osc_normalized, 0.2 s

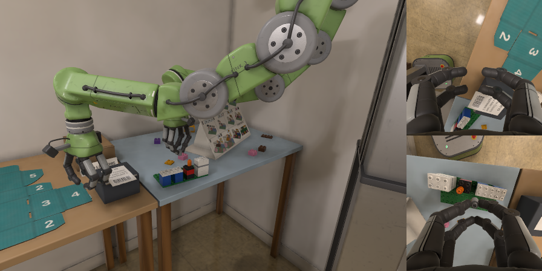R 497 34 119, -1 -1 -100, 25 97 -1, 9, tips 19 -12 146, 18 14 145, -18 5 146, -18 -5 145. L 541 367 122, -1 0 -100, 100 -4 -1, 23, tips 19 19 130, 18 -20 130, -18 -19 131, -18 19 131. Base. Camera 12 703 467, 46 -82 -34, -87 -50 3

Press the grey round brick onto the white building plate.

[0.091, 0.202, -0.047, -0.003, 0.000, -0.195, 1.00, 0.000, 0.000, 0.000, 0.000, 0.000, 0.000, 0.000, 0.000, 0.000, 0.000, 0.000, 0.000, 0.000, 0.002, -0.001, 0.000, 0.000, 0.000, 0.64, 0.000, 0.000, 0.000, 0.000, 0.000, 0.000, 0.000, 0.000, 0.000, 0.000, 0.000, 0.000, 0.000, 0.000, 0.000]
